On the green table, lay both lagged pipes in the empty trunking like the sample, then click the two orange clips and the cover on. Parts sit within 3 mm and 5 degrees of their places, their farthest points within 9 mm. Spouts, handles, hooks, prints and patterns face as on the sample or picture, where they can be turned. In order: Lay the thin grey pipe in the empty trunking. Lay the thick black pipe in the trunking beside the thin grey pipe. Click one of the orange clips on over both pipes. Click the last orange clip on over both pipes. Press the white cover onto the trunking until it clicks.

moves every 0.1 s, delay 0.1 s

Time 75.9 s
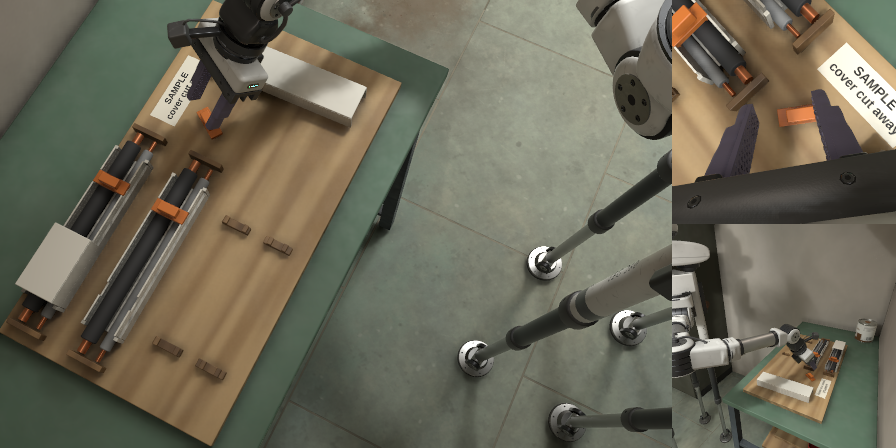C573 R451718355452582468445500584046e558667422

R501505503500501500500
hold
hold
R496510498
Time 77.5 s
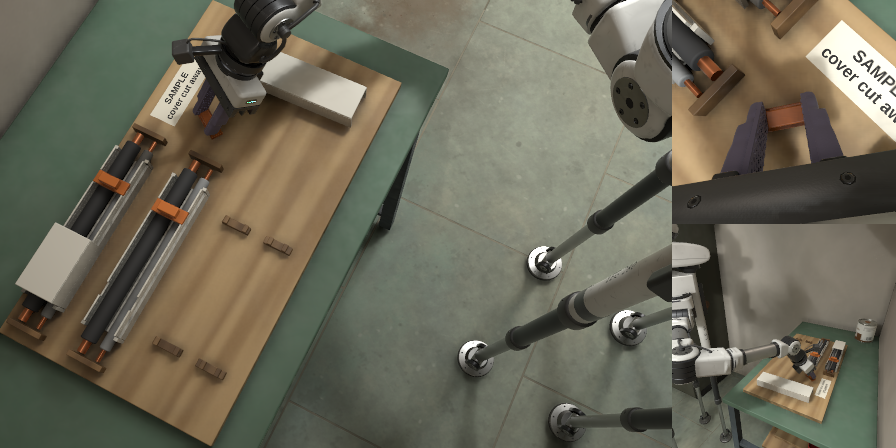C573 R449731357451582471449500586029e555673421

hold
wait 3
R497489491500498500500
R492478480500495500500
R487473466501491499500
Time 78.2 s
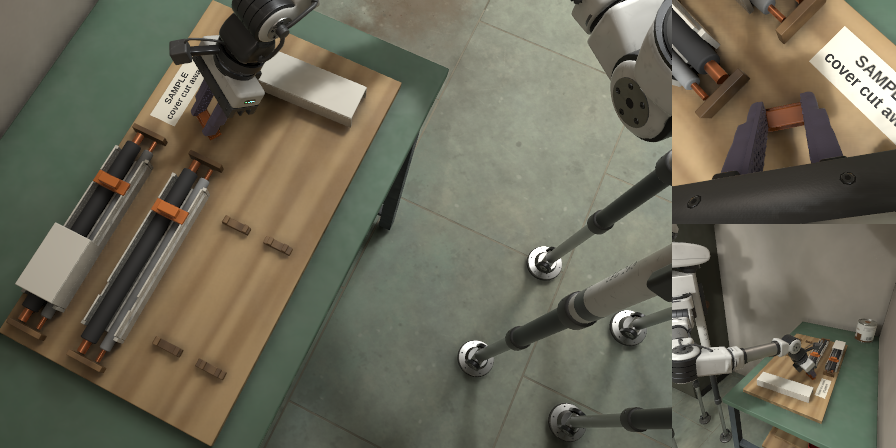C573 R449728355451582470448500585029e555673420

R483474456502488498500
R481476450502485498500
R480479448502484498500
R480485447502484499500
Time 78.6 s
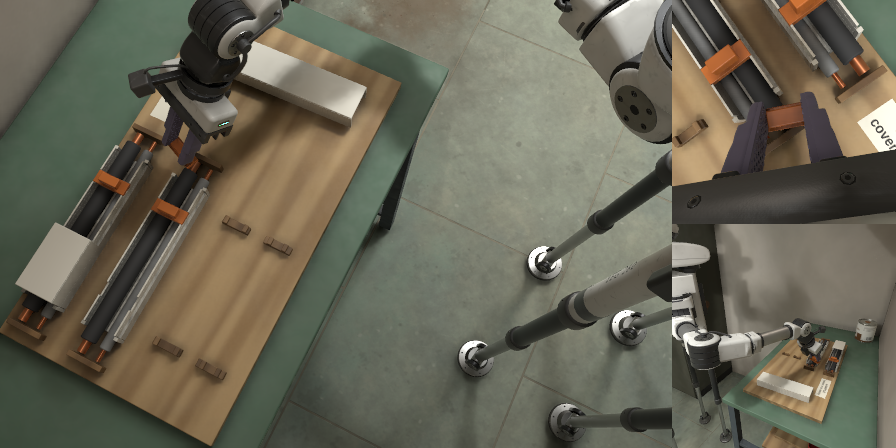C573 R442718337460584464433500574029e542668411

R480491445502485499500
R480497445502486499500
R479501445502487499500
R479505445502488499500
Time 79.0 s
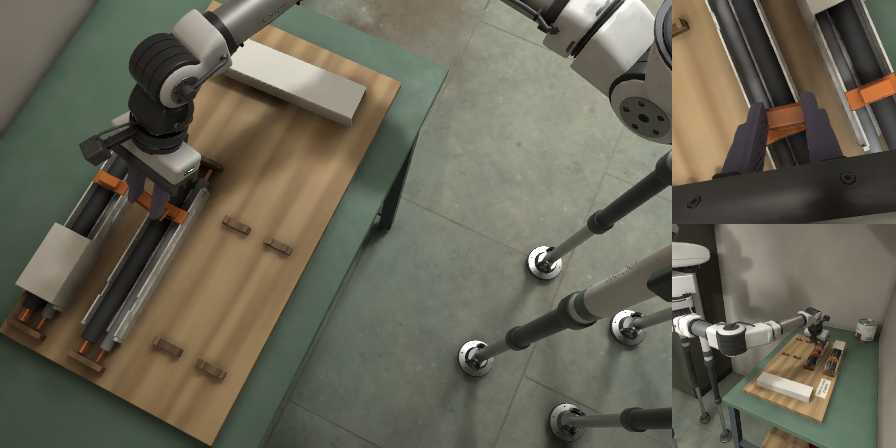C573 R435714317469586459420500561029e526667395

R480508447502489499500
R483509456501491499500
R487507467501493500500
R493504482500496500500
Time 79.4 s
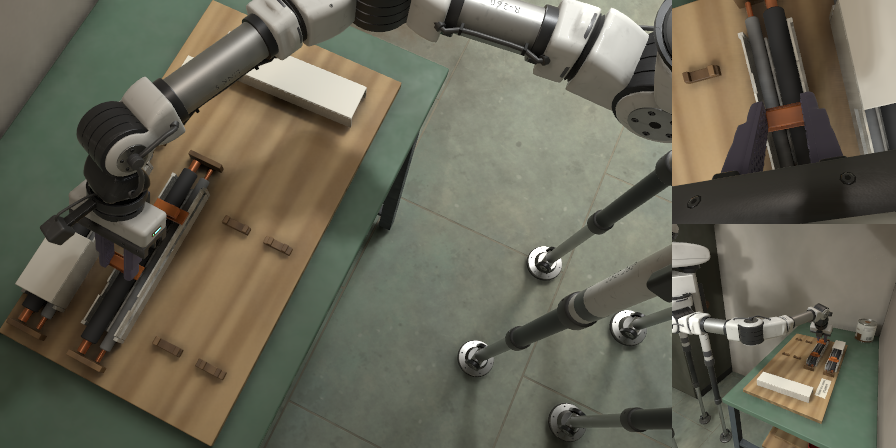C573 R427718294478587457411500546029e514670374

R497501493
hold
hold
R499505494502500499500
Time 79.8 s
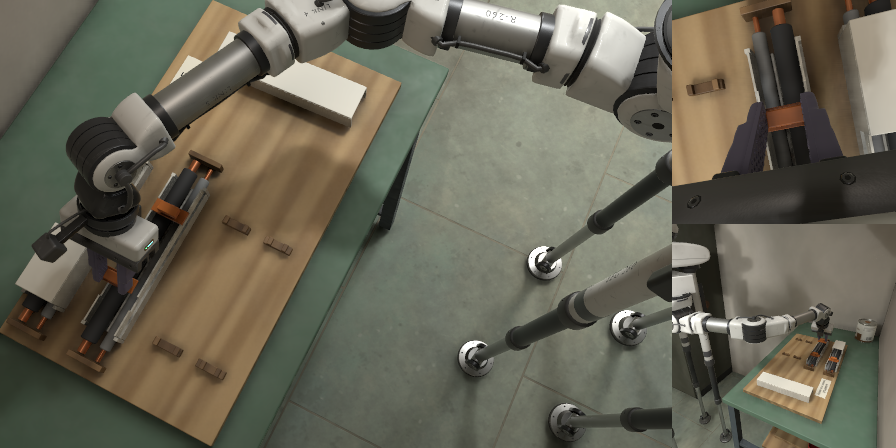C573 R426718291479587456410500544029e512671368

R498509488504500498500
R498512488504500499500
R498511494503501500500
R499509498
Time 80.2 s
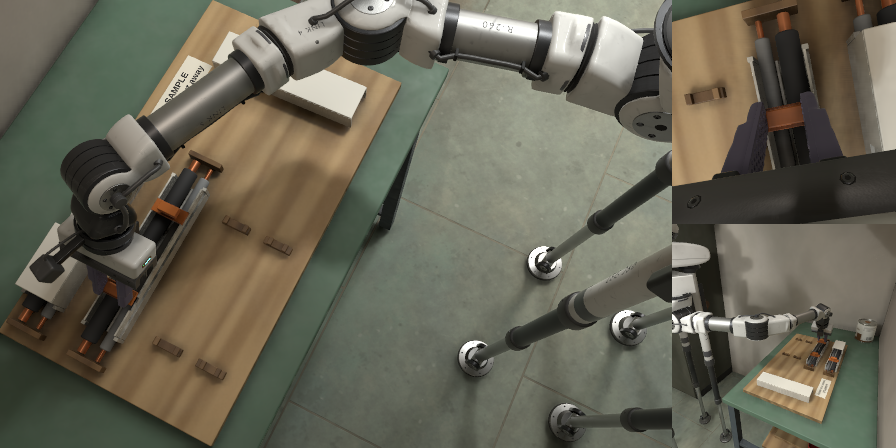C573 R425722287480590460410500544029e511671363

R500506499
R499503498
R498502497
R497502497499500500500
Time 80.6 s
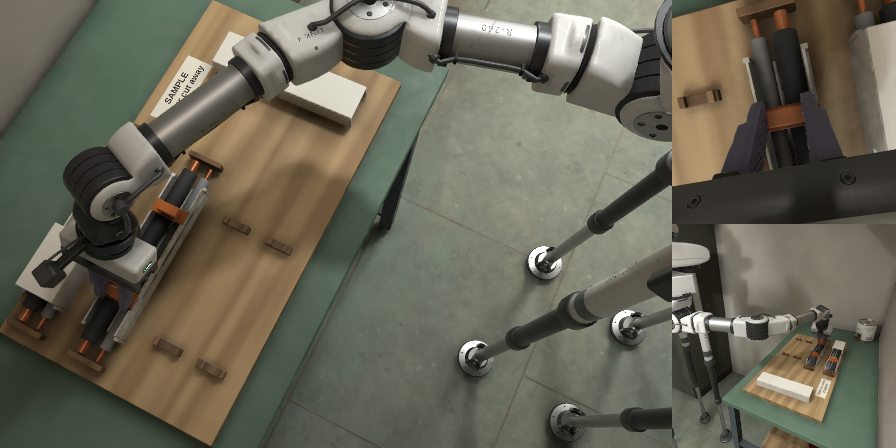C573 R425724286480590461410499544029e511672362

R497502498498500500500
R498503498493500503500
R500504499489500506500
R501510499490500506500
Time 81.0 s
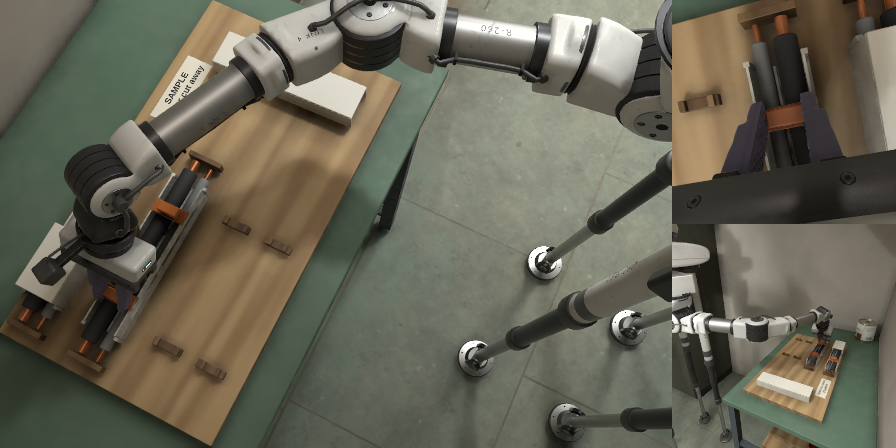C573 R424725286479588458410500544029e511673362

R501515500493500504500
R500521500
R500527499
R500531499
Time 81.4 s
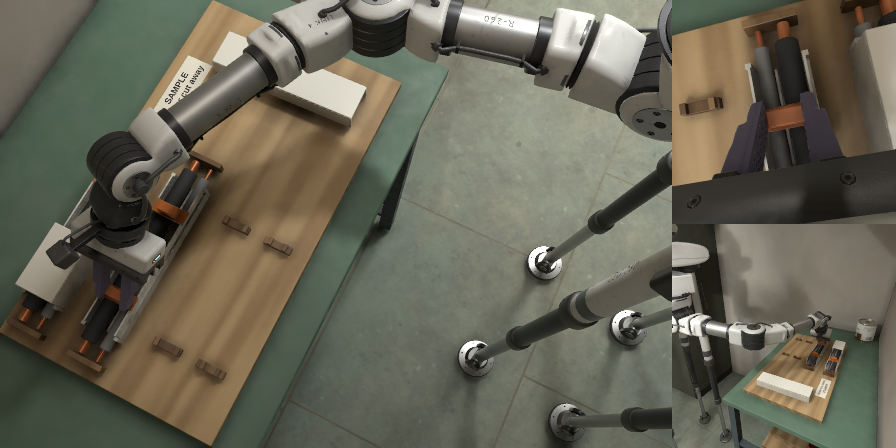C573 R424725286473581448410499545029e513678369

R500533499
R500534499
R500532499
R500525499
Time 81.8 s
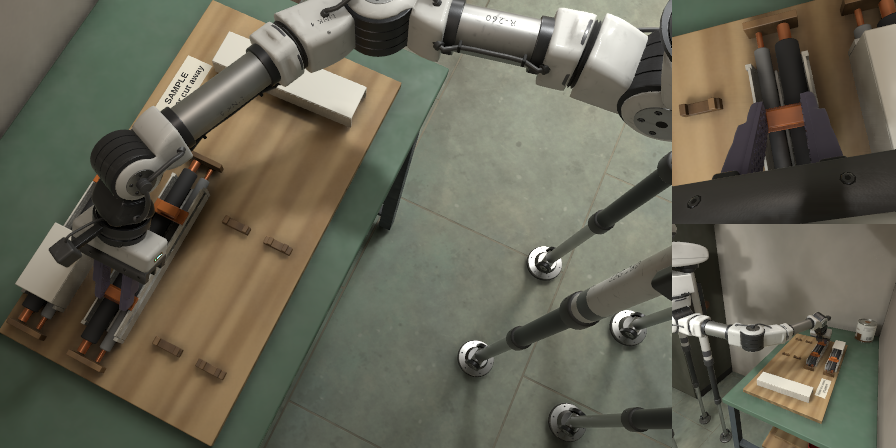C573 R424725286472580446410499544029e513679370

R500516499
R500507499
R500500499
R500498499
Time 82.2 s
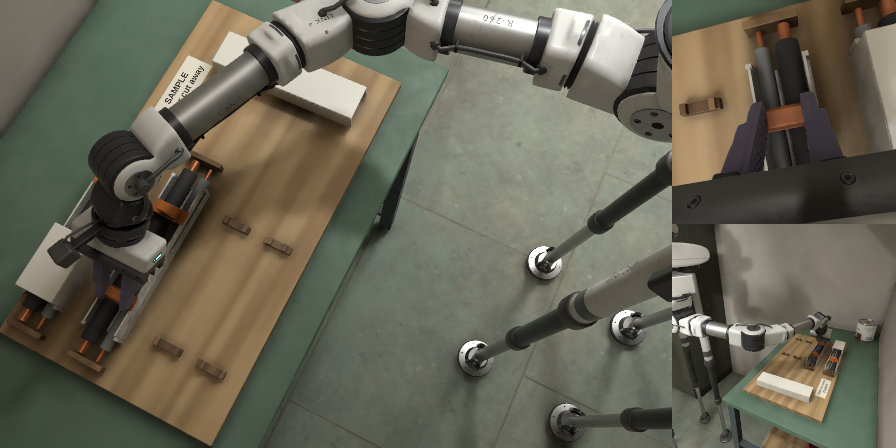C573 R424725286473581447410499544029e513678370

hold
hold
R500499500501500500510
R500500500500500500500
hold
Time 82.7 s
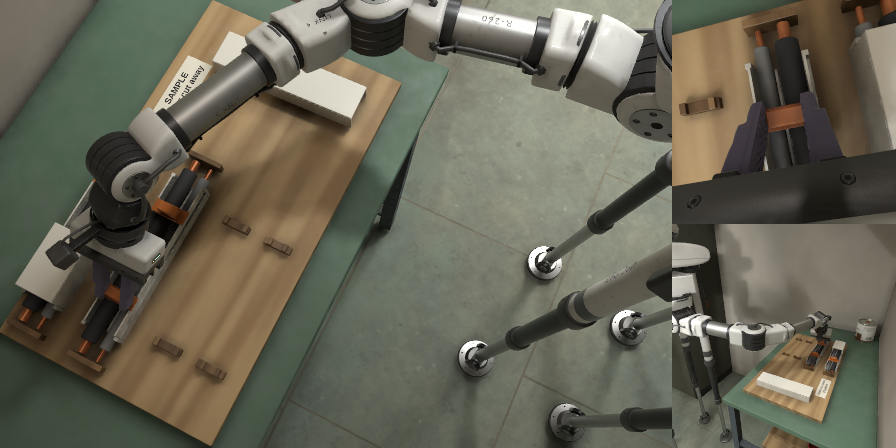C573 R424725286474581448410499544029e513678370

hold
hold
hold
R500500501
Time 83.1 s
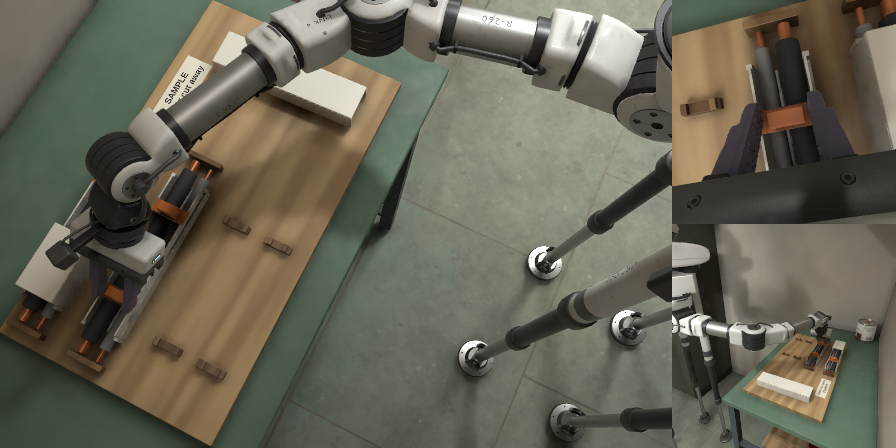C573 R424725286474581448410500544039e513677370

hold
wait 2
R503489504500502500537
R506480510500505500500
R513481522500511500500
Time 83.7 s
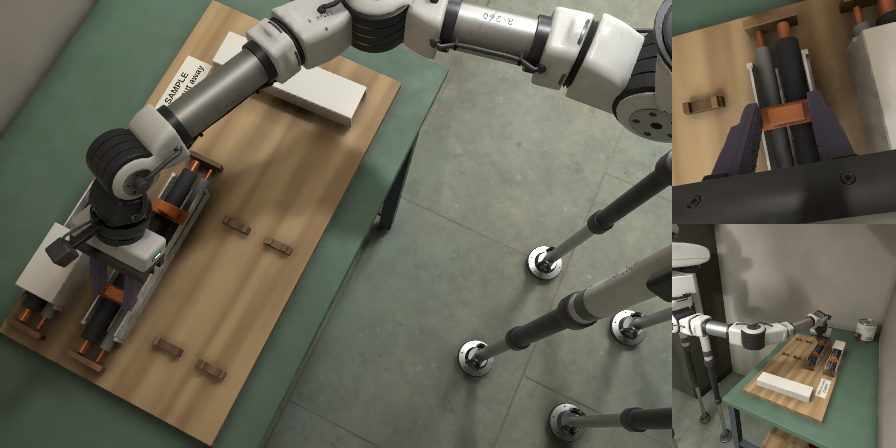C573 R425724287474581448411500545039e513677371

R520492532500516500500
R524498538500519499500
R526499539500520499500
R526499539500520499500
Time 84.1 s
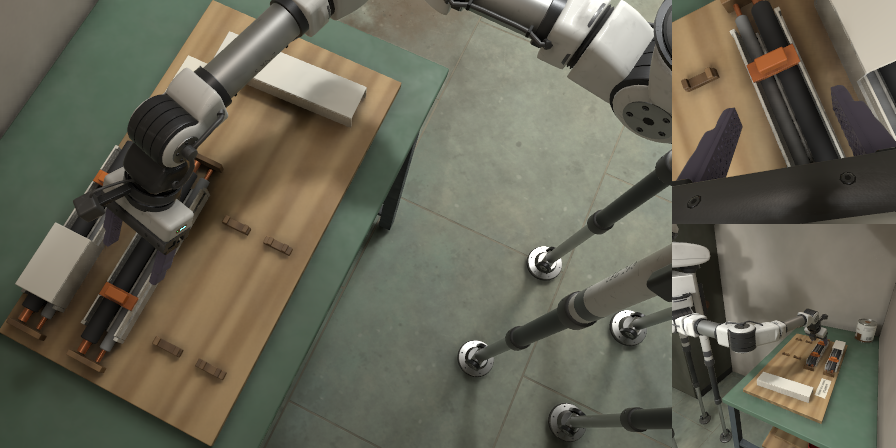C573 R433718301462581456424500565076e520670386

R526500540500520499500
R525499540500520499500
R525499540500520499500
R525499540500520499500
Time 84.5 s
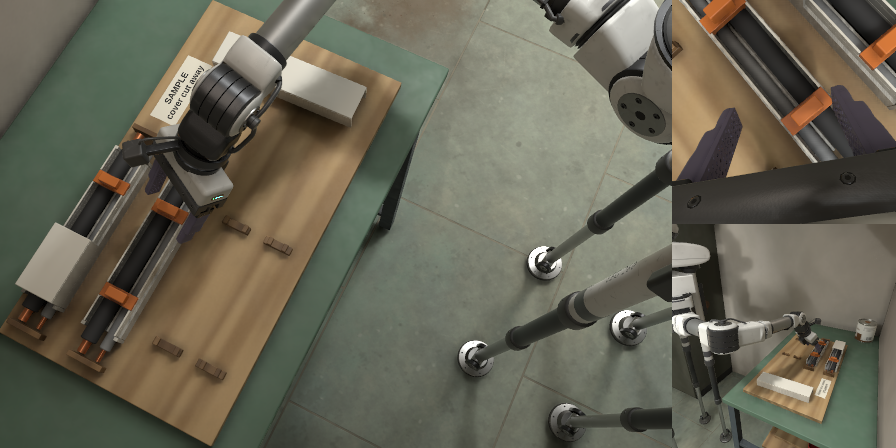C573 R443718317452582468445501584076e531662401

R526500541500520499500
R526499541500520499500
R526499540500520499500
R527499540500520499500
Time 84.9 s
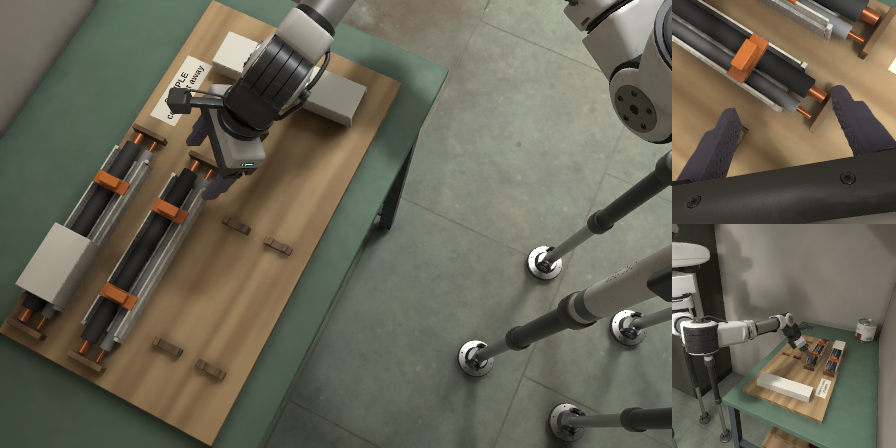C573 R454717334446582482471501596076e543657411

R527499540500520499500
R527499540500520499500
R527499540500520499500
R527499540500520499500
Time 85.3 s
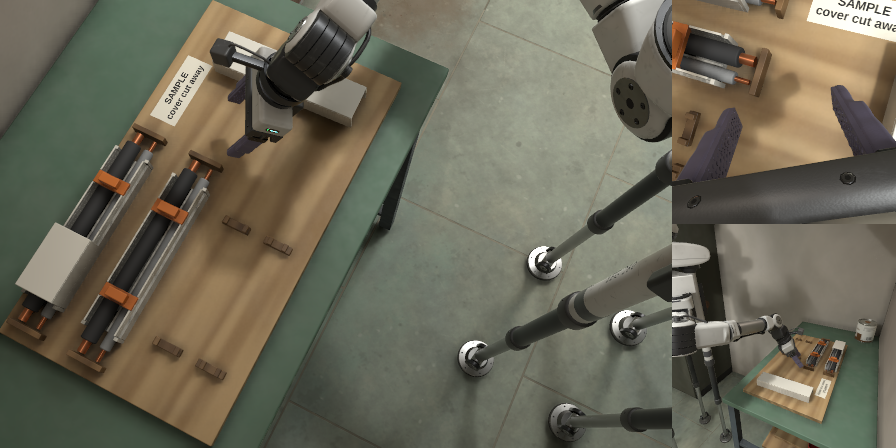C573 R465717351444583498499502600076e555654418

R527499540500520499500
R528499539500520499500
R527499538501519499500
R523499533501516499500
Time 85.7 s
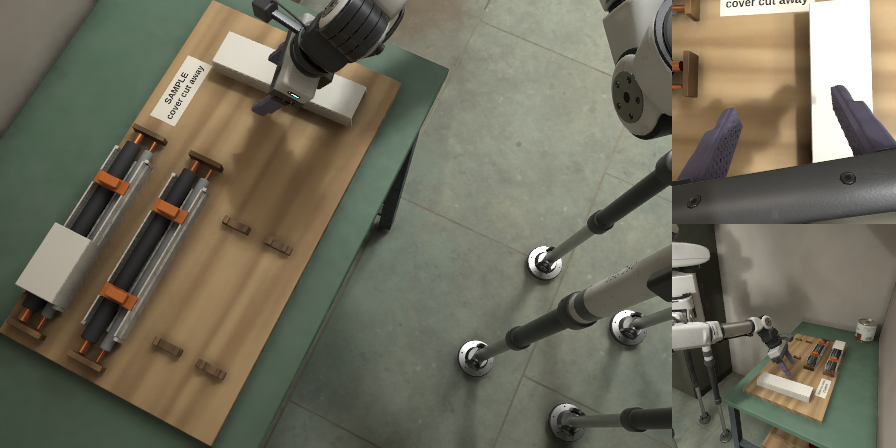C573 R476717367447584513527502596076e567652423

R518499526500513500500
R510500514500507500500
hold
R500501500
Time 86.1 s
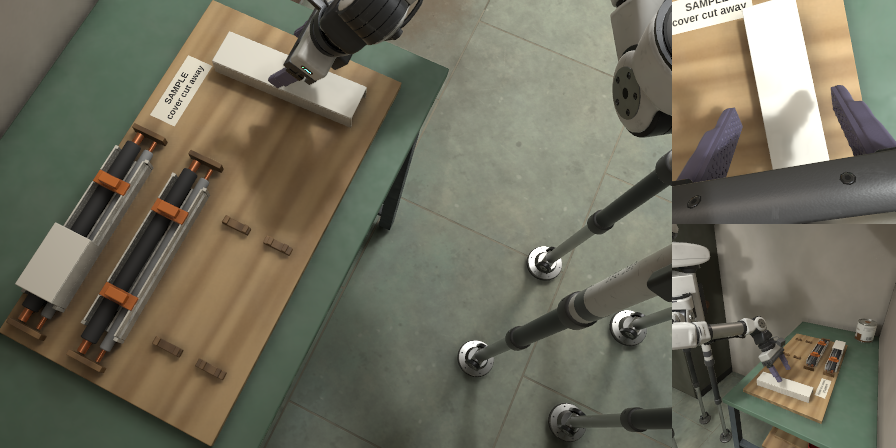C573 R482717376449584521541502591076e575651426

hold
R500501500
R500509500
R499517500500500499500
R499520500e495508501
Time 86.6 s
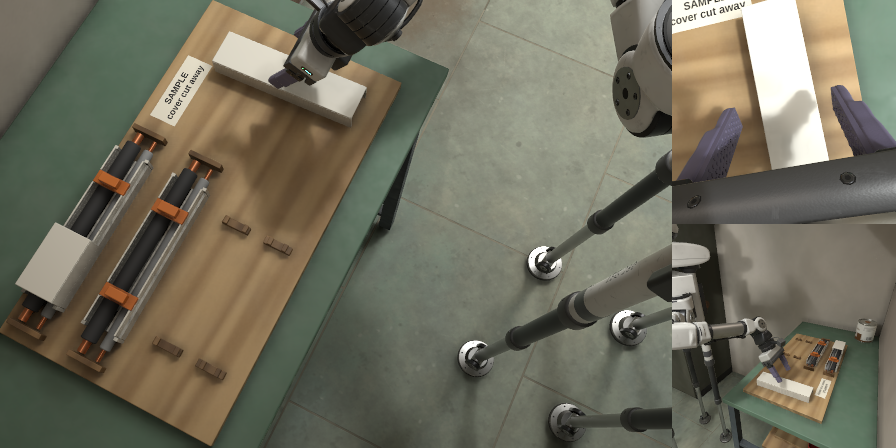C573 R482718376450584521541502591076e575651426

R499518501e495507500
R499517501e497508501
R499517501
R498516500
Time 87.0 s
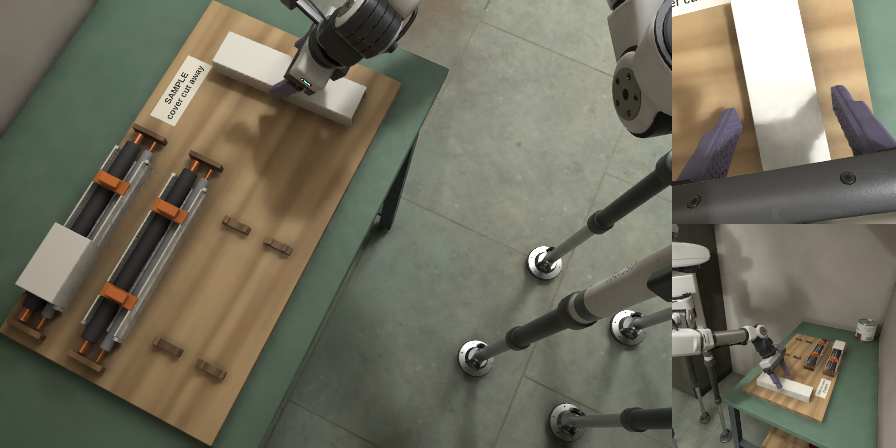C573 R481726376450584521541501591076e573655426

R498514500
R499509500
hold
hold
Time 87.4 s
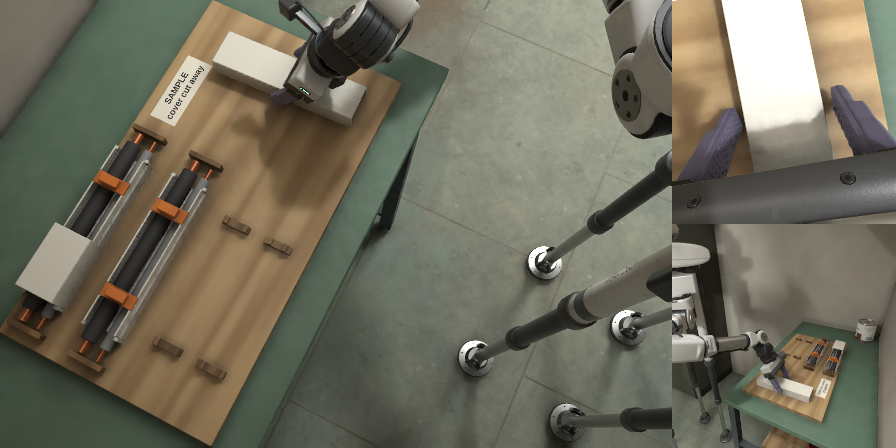C573 R481731377450584521541501591076e571658426

R500499500500499500478
hold
R500500500500500500500
hold
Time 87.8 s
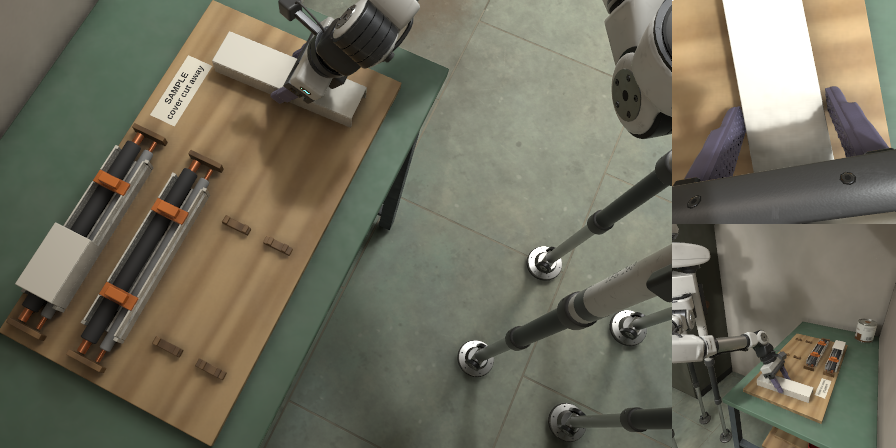C573 R481731377450584521540501592060e572658426

hold
hold
R500500500500500500494
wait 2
R497489496500498500500
R493480490500494500500
R486479481500488500500
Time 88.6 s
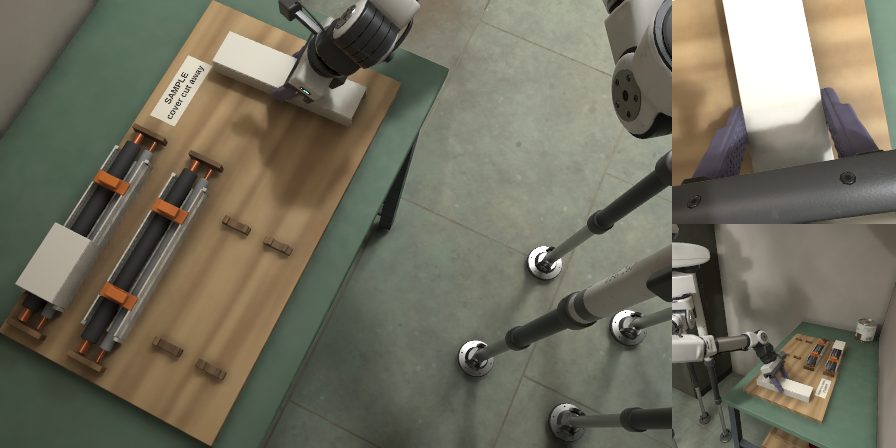C573 R480730376450584520540501592059e572658426

R481484472500483500500
R478488468500480499500
R478489467500480499500e480493491
R478489466500480500500
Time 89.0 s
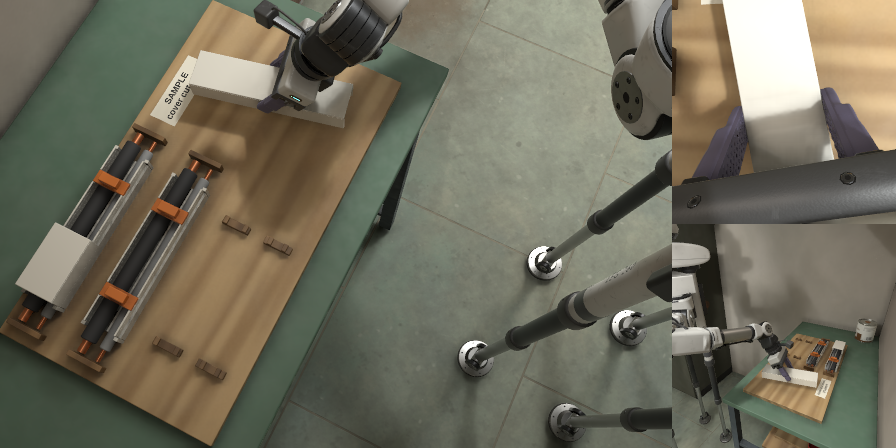C573 R474723366447584510519501598059e566654424

R478489466500480500500
R478490466500480500500
R478490466500480500500
R478491466500480500500
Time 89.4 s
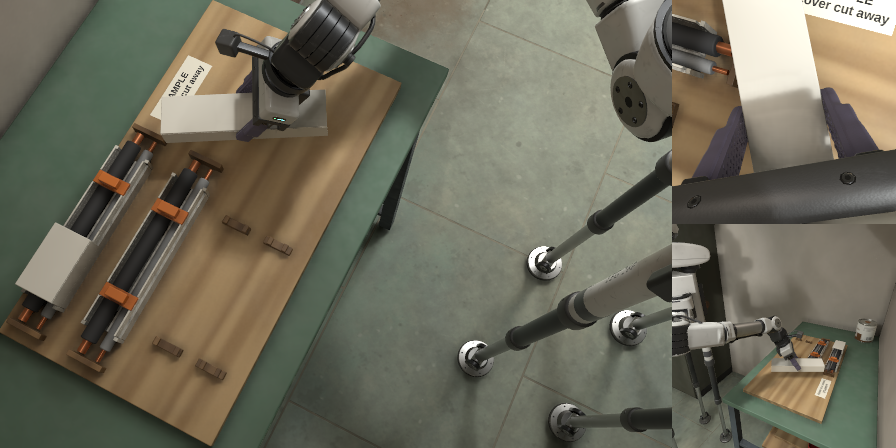C573 R465718352447585495491501600059e558653419

R478492466500479500500
R479494466500479500500
R479495466500480500500
R479495466500480500500
